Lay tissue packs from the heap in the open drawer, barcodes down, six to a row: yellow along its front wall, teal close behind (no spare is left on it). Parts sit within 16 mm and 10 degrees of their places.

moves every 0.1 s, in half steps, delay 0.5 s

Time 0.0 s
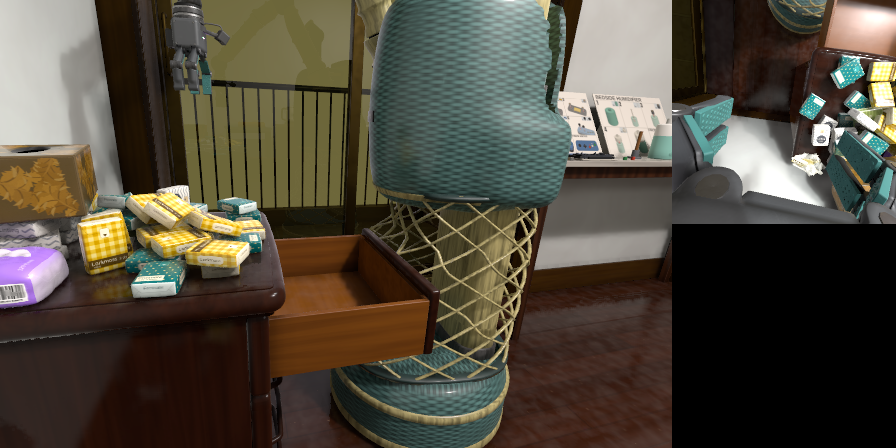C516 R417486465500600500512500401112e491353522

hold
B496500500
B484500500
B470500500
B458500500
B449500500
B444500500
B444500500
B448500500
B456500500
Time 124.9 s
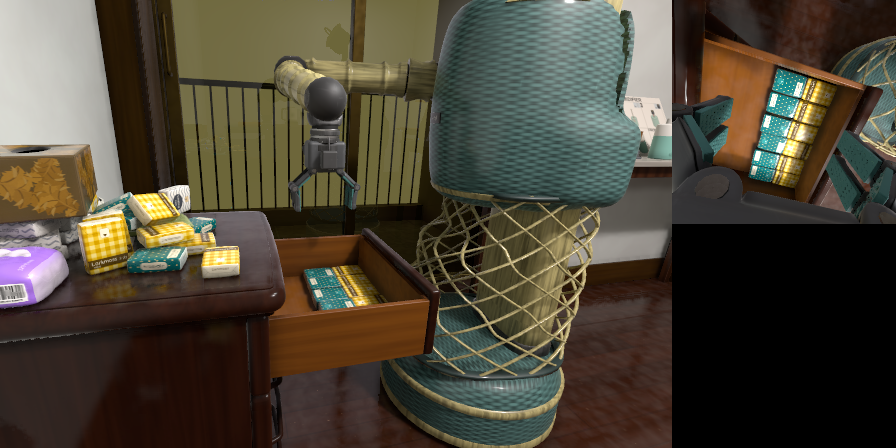C516 R495546437501600500596500527112e463465551

hold
hold
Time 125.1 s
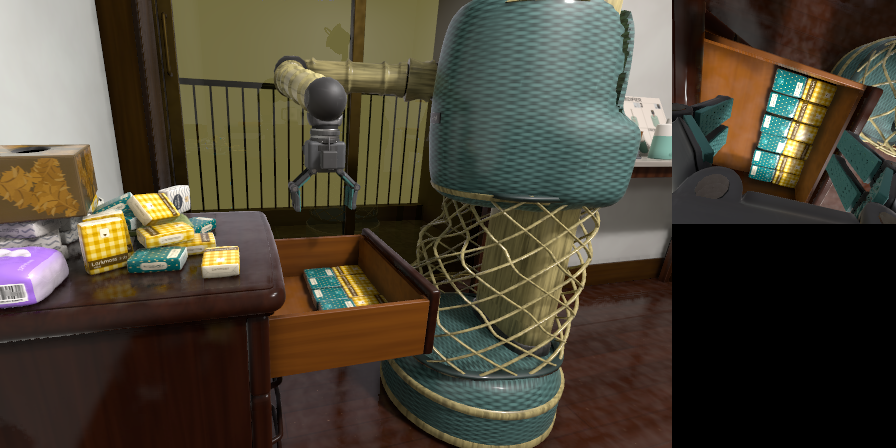C516 R495546437501600500596500527112e463465551

done
